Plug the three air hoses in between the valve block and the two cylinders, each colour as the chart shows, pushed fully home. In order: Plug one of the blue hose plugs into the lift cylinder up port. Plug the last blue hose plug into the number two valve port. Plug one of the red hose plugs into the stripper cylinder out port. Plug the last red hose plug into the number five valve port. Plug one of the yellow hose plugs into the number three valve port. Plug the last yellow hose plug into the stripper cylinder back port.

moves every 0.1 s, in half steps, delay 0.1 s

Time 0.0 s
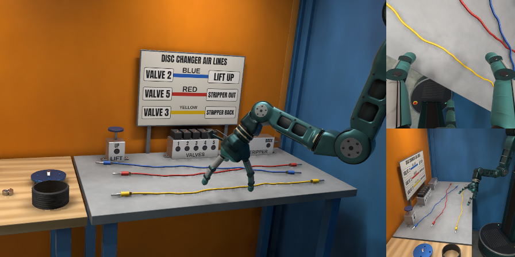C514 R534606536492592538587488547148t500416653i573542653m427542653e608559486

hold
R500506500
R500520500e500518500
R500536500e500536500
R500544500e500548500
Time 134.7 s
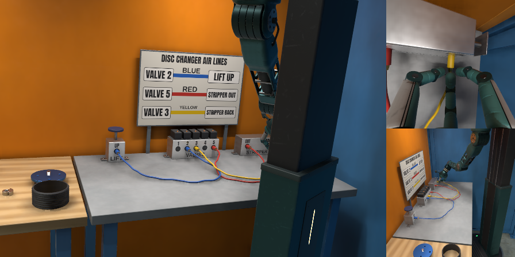C514 R597608648512587548599488496020t500478652i518511653m510494634e570549566

R519428448
R519432450
R516450461
R512468474
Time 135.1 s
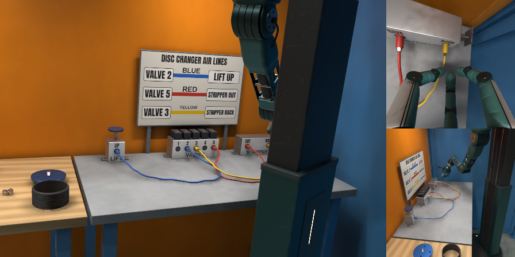C514 R601595639512587548599488496020t500478652i518511653m510494634e570553560

R506480486
R504492494
R501498497
hold
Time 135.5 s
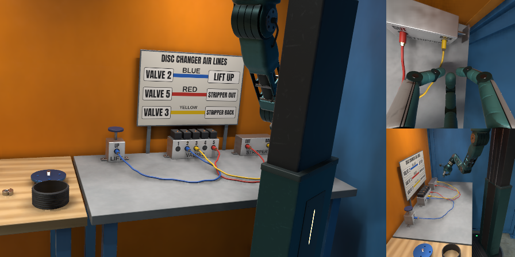C514 R602593637512587548599489496020t500478652i518511653m510494634e571553559

hold
hold
hold
hold
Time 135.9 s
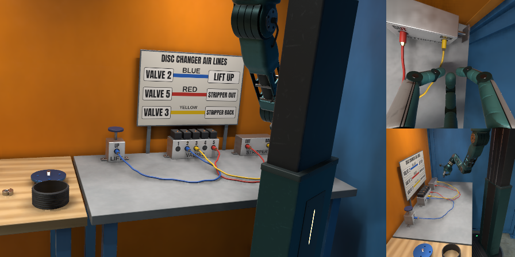C514 R602593637512587548599489496020t500478652i518511653m510494634e571553559

hold
hold
hold
hold
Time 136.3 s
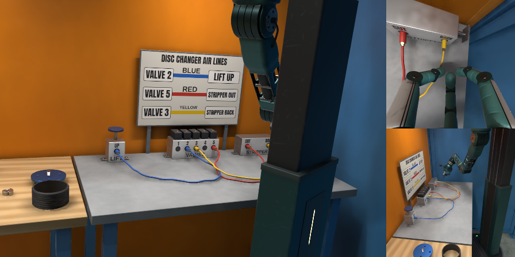C514 R602593637512587548599489496020t500478652i518511653m510494634e571553559

done
